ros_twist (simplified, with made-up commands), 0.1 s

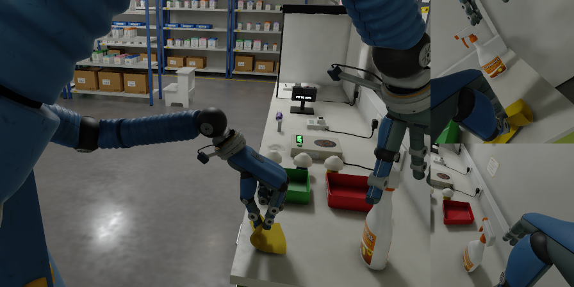R 802 -252 278, 0 0 -100, 100 0 0, 154, tips 26 -17 196, 37 167 199, 7 168 200, -22 168 194. L 701 41 52, 4 -4 -100, -72 69 -6, 0, tips 26 -59 199, 31 -83 200, 11 -72 101, -19 -69 90. Camera 103 -598 626, 52 77 -37, 83 -55 2

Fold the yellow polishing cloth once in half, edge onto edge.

right_twist: {linear: {x: 0.000, y: 0.000, z: 0.000}, angular: {x: 0.00, y: 0.00, z: 0.00}}
right_gripper: {position: 0.154}
right_thumb: {thumb_x: 0.000, thumb_y: 0.000, thumb_z: 0.000}
right_index: {index_x: 0.000, index_y: 0.000, index_z: 0.000}
right_middle: {middle_x: 0.000, middle_y: 0.000, middle_z: 0.000}
right_ring: {ring_x: 0.000, ring_y: 0.000, ring_z: 0.000}
left_twist: {linear: {x: 0.047, y: -0.048, z: -0.033}, angular: {x: 0.37, y: 0.38, z: -0.01}}
left_gripper: {position: 0.000}
left_thumb: {thumb_x: 0.000, thumb_y: 0.000, thumb_z: 0.000}
left_index: {index_x: 0.000, index_y: 0.000, index_z: 0.000}
left_middle: {middle_x: 0.000, middle_y: 0.000, middle_z: 0.000}
left_ring: {ring_x: 0.000, ring_y: 0.000, ring_z: 0.000}
